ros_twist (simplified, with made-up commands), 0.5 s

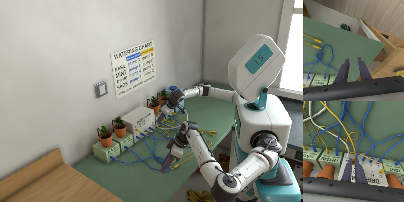R 592 -233 116, 50 -25 -83, 44 90 0, 11. L 497 231 135, 47 1 -88, 1 100 1, 31. Base. Camera 329 1154 955, 19 -88 -44, -98 -19 -6

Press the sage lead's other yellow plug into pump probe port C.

right_twist: {linear: {x: 0.098, y: 0.069, z: -0.017}, angular: {x: 0.00, y: -0.01, z: -0.06}}
right_gripper: {position: 0.000}
left_twist: {linear: {x: 0.000, y: 0.000, z: 0.000}, angular: {x: 0.00, y: 0.00, z: 0.00}}
left_gripper: {position: 0.031}
cmd_vel: {linear: {x: 0.000, y: 0.000}, angular: {z: 0.000}}
